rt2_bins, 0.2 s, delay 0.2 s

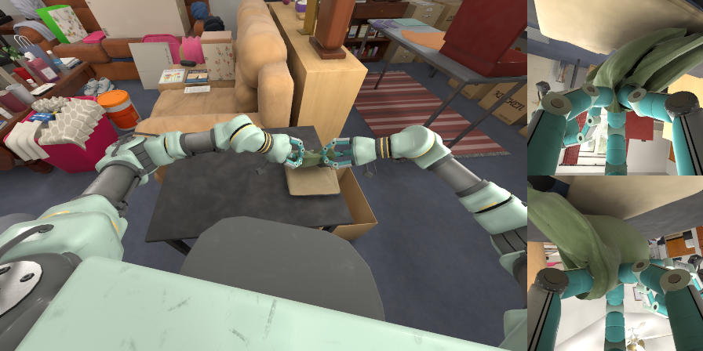R 548 -116 121, 17 83 -53, -65 50 57, 3, tips 0 -9 144, 7 5 143, -10 5 143. L 525 -26 122, 39 -68 -62, 43 73 -53, 2, tips 0 11 144, 7 -4 143, -8 -3 143. Base. Camera 99 13 562, 59 11 -80, 19 -98 0

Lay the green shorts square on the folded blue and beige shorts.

0 123 126 123 128 128 128 236 128 128 128 128 128 128 128 128 128 123 127 123 128 128 128 235 128 128 128 128 128 128 128 128 128 128 128 128
